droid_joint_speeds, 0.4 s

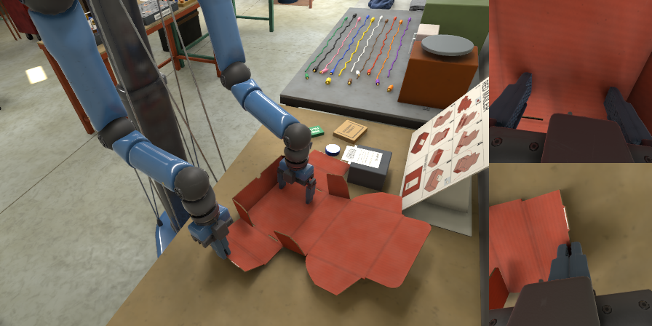R joints -1 -1 98 0 -83 0, 482 -210 75, 24 1 -97, 1 -100 0, 5. L joints -14 9 76 0 -85 -75, 473 116 15, 0 0 -100, -100 -2 0, 94. Torso joints 788. Base. Camera 860 -445 763, -55 50 -67, 73 68 -9

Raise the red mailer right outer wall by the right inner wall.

[-0.22, 0.02, 0.07, -0.05, -0.11, 0.20, 1.00, 0.01, 0.00, -0.02, 0.00, 0.02, -0.01, 0.00, -0.002, 0.000, -0.001, -0.002]
